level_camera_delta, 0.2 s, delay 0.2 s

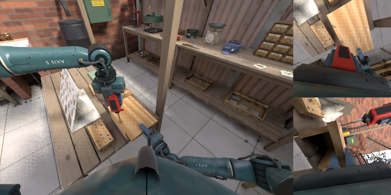R -24 504 294, -63 0 78, 0 -100 0, 18. L -141 341 322, 1 100 0, 100 -1 2, 42. Base. Head 0 44. Camera 633, 0 69 72, 100 0 0

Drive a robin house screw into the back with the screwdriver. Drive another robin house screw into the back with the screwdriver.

R500500500499500499482 L499517499499502500490 B500500500
